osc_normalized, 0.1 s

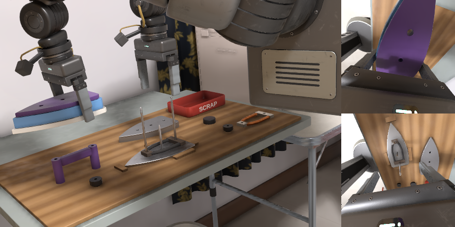R 478 6 961, 0 0 -100, 98 -19 0, 110. L 527 234 966, -3 -13 -99, 98 -19 0, 103. Base. Camera -222 796 1237, 62 -72 -31, -78 -62 -10

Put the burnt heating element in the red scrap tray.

[0.001, 0.000, -0.082, -0.005, 0.004, -0.001, -0.27, 0.000, 0.000, 0.000, 0.000, 0.000, 0.000, -0.69, 0.000, 0.000, 0.000]
